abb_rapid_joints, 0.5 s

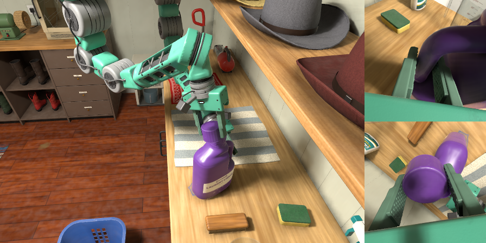R joints 9 -12 81 56 128 137 -152, 527 -315 1211, 30 -5 -95, -95 -4 -30, 56. L joints -41 13 3 78 151 34 13, 569 -202 1030, 79 -46 -40, -50 -86 0, 24. Torso joints 533. Base. Camera 707 -772 1664, -40 65 -64, 85 53 0
T_ROB_R: MoveAbsJ [8.5,-12.3,81.5,56.1,127.8,137.4,-152.2], vmax, fine, tool0;
T_ROB_R: g_MoveTo 56.5;
T_ROB_L: MoveAbsJ [-40.9,13.5,3.4,77.6,151.2,34.5,13.1], vmax, fine, tool0;
T_ROB_L: g_MoveTo 23.9;
Set_torso [533.5];
Set_base [0.0,0.0,0.0];

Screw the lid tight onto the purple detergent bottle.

T_ROB_R: MoveAbsJ [6.0,-5.9,81.2,49.2,126.7,140.4,-153.9], vmax, fine, tool0;
T_ROB_R: g_MoveTo 47.4;
T_ROB_L: MoveAbsJ [-41.5,13.3,3.5,77.9,150.9,34.7,13.2], vmax, fine, tool0;
T_ROB_L: g_MoveTo 14.2;
Set_base [-0.1,0.0,0.0];
